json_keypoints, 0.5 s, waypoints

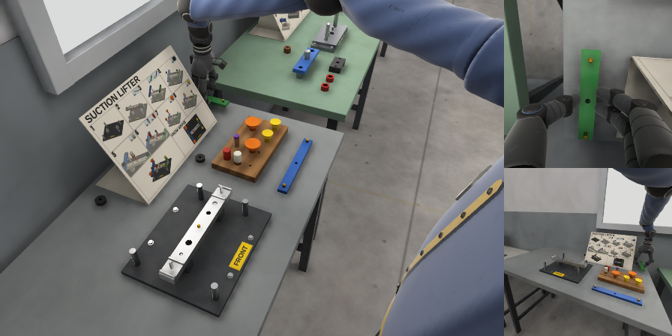R 1042 -375 44, 0 0 -100, -24 97 0, 24, tips 0 -24 176, 15 23 177, -15 23 177. Base. Camera 180 466 856, 43 -56 -71, -79 -61 0
{"arm": {"points": [1041.8, -374.6, 164.2, 1047.2, -396.4, 44.2, 1036.6, -353.6, 44.1], "thumb": [0.0, -23.9, 175.9], "index": [15.2, 22.7, 177.2], "middle": [-15.2, 22.7, 177.4]}, "base": [0.0, 0.0, 0.000]}

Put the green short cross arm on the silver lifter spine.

{"arm": {"points": [1043.5, -375.3, 164.6, 1047.0, -389.9, 44.6, 1040.0, -361.6, 44.5], "thumb": [0.0, -4.7, 168.4], "index": [15.2, 8.2, 172.5], "middle": [-15.2, 8.1, 172.6]}}
